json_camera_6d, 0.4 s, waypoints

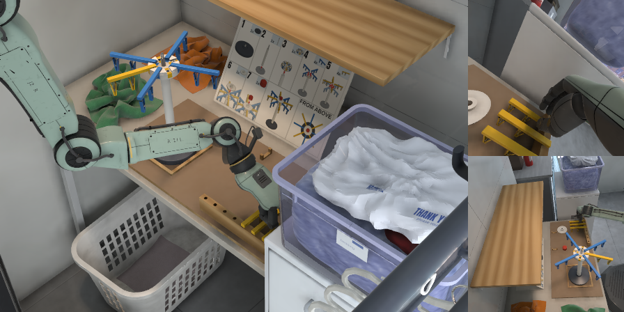R 102 159 1803, 11 78 62, 71 37 -59, 18, tips 19 38 149, 31 75 150, 8 75 150, -13 49 79. Camera 1437, -3 -73 -68
{"arm": {"position": [0.102, 0.159, 1.803], "rotation": [0.692, -0.507, 0.514, 0.714, 0.374, -0.592], "gripper": 0.018, "thumb": [0.019, 0.038, 0.149], "index": [0.031, 0.075, 0.150], "middle": [0.008, 0.075, 0.150], "ring": [-0.013, 0.049, 0.079]}}

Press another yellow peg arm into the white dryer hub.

{"arm": {"position": [0.104, 0.173, 1.815], "rotation": [0.716, -0.493, 0.494, 0.689, 0.388, -0.612], "gripper": 0.010, "thumb": [0.019, 0.044, 0.149], "index": [0.031, 0.069, 0.150], "middle": [0.008, 0.070, 0.150], "ring": [-0.013, 0.049, 0.079]}}
